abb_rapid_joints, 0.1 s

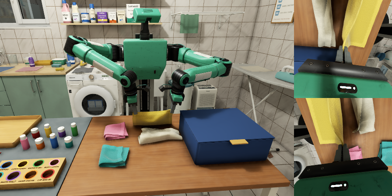R joints 107 26 -120 96 -65 63 -32, 575 -81 936, -13 14 -98, 99 1 -13, 3. L joints 82 36 -86 97 -86 87 -29, 577 129 937, -13 -14 -98, -99 0 13, 3. Torso joints 629. Base. Camera 1455 -65 1391, -92 5 -39, 6 100 0
T_ROB_R: MoveAbsJ [106.5,25.7,-119.8,95.8,-64.9,63.1,-31.8], vmax, fine, tool0;
T_ROB_R: g_MoveTo 2.8;
T_ROB_L: MoveAbsJ [82.0,36.3,-85.7,97.3,-86.2,87.0,-29.0], vmax, fine, tool0;
T_ROB_L: g_MoveTo 2.9;
Set_torso [629.2];
Set_base [0.0,0.0,0.0];

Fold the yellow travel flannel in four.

T_ROB_R: MoveAbsJ [103.6,23.9,-119.5,90.1,-64.6,63.9,-35.1], vmax, fine, tool0;
T_ROB_R: g_MoveTo 3.1;
T_ROB_L: MoveAbsJ [80.8,34.2,-86.1,91.6,-86.7,86.4,-32.8], vmax, fine, tool0;
T_ROB_L: g_MoveTo 3.4;
Set_base [0.1,-0.2,0.0];
